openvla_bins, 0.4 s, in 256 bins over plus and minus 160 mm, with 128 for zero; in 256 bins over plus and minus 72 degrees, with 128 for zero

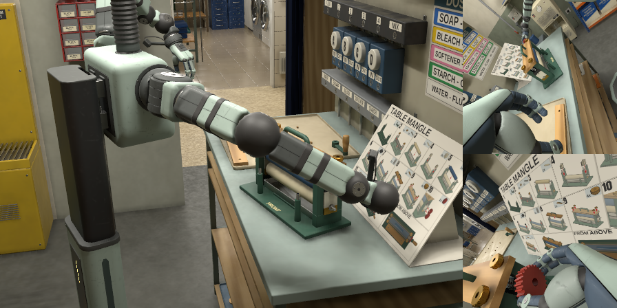R 287 68 1342, -59 -17 79, 76 20 61, 37, tips 12 15 104, 20 64 105, 5 64 106, -8 37 47. L -164 -264 1899, 6 92 38, -70 -24 68, 37, tips 13 -14 104, 20 -64 105, 5 -64 105, -9 -34 55. Base. Camera 1605, -3 -93 -38

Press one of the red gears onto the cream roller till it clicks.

129 166 143 127 131 145 66 128 128 128 128 128 128 128 128 128 128 128 128 128 128 128 128 128 128 115 128 128 128 128 128 128 128 128 128 128 128 128 128 128 128
